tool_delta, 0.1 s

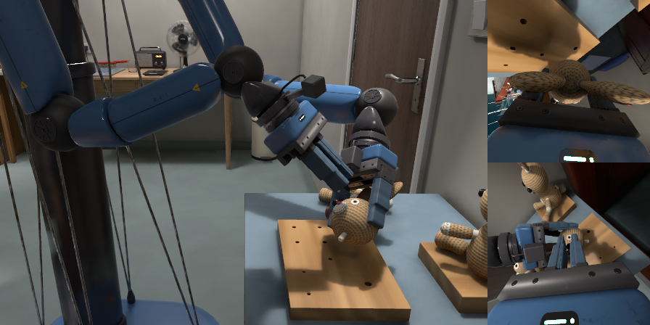R 147 231 564, 69 69 -20, -49 25 -84, 12. L 180 307 567, -29 67 -68, 54 -48 -69, 72. Base. Camera 1188, 0 34 94, 100 0 0

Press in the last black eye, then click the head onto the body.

R513500512500500500488 L500500500500500500490 B500500500
